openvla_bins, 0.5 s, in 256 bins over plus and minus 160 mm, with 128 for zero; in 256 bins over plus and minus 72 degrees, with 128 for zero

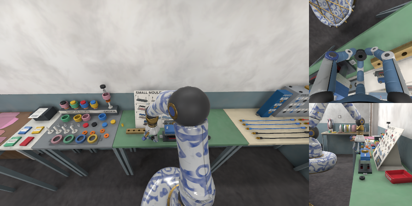R -11 242 720, 1 77 64, -48 -55 68, 25, tips 0 -20 146, 18 10 146, -18 10 146. Base. Camera 702, 0 -76 -65

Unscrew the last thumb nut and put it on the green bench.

126 151 146 128 134 133 18 128 128 128 128 128 128 128 128 128 128 128 128
